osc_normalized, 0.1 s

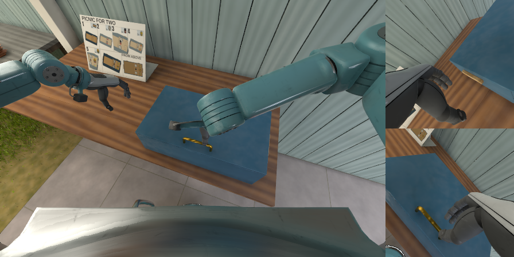R 348 -41 211, -18 5 -98, 97 -17 -18, 25, tips 15 27 125, 21 67 125, 4 67 125. L 505 281 211, 0 0 -100, -82 57 0, 65, tips 15 -7 125, 21 -86 126, 4 -86 126. Base. Head 0 57. Camera 113 0 629, 54 0 -84, 0 -100 0

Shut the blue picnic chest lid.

[0.019, -0.043, 0.005, 0.006, -0.025, 0.140, 0.47, 0.000, 0.000, 0.000, 0.000, 0.000, 0.000, 0.000, 0.000, 0.000, 0.000, 0.000, 0.000, 0.000, 0.000, 0.000, -0.35, 0.000, 0.000, 0.000, 0.000, 0.000, 0.000, 0.000, 0.000, 0.000, 0.000, 0.000, 0.000, 0.000, 0.000]
